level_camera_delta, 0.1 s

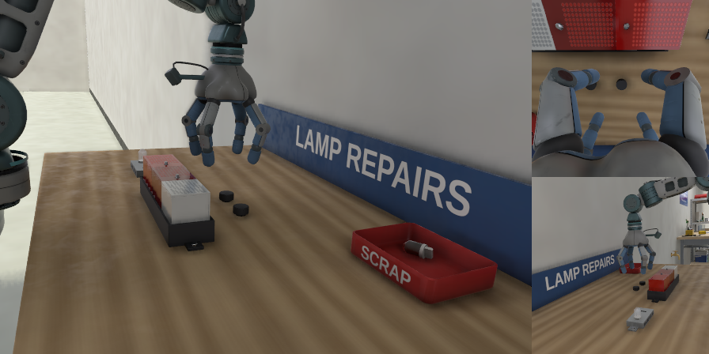R -70 179 820, -1 100 0, 37 0 93, 97, tips 0 -58 158, 58 0 157, 0 58 158, -58 0 157. Base. Camera 1130, 1 27 96, 100 -5 0

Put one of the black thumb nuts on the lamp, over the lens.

R506523506500500499499t500499500i500500500m500500500r500500500 B500500500
